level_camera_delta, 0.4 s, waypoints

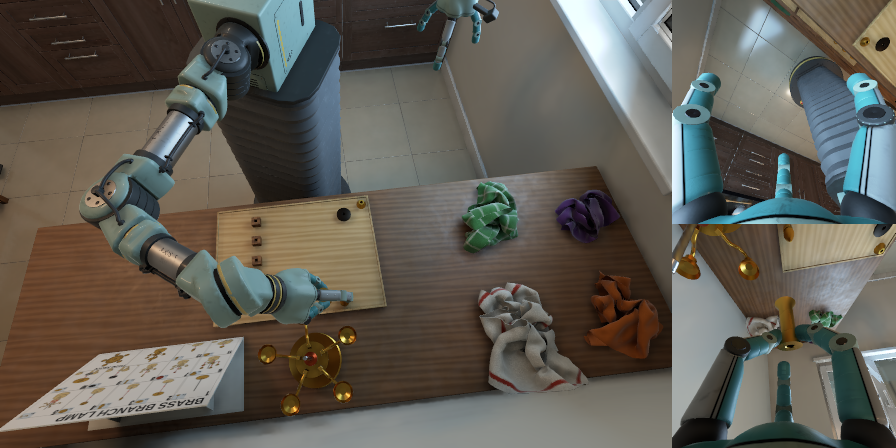R -33 639 116, 51 85 11, 42 -36 83, 35, tips 0 -9 147, 19 11 147, -39 22 147. L 265 584 752, 0 100 0, -34 0 -94, 142, tips 0 82 147, 71 -41 147, -71 -41 147. Base. Camera 1010, -2 92 39, 100 2 0

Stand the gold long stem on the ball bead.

R458491387500510499485t500506497i490492495m501500499 L500500500 B500500500
